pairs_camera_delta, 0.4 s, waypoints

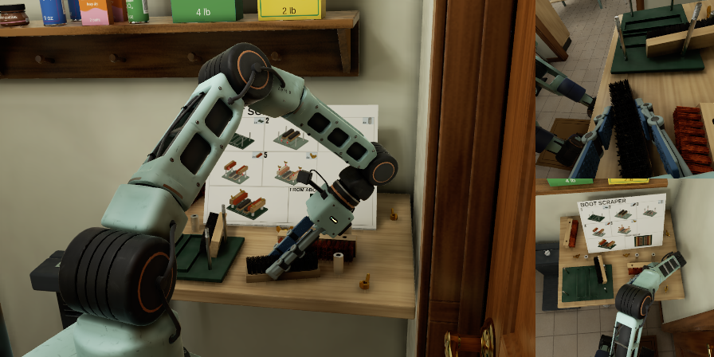R 17 169 1153, -68 71 20, -8 -34 94, 39. Base. Camera 1414, -5 -94 -35

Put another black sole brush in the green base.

position x=+3 y=-144 z=-21 rotation rx=+0.3 ry=+4.9 rz=+1.9 grip=-10 | base forward=+0 left=+0 turn_left=+0.0
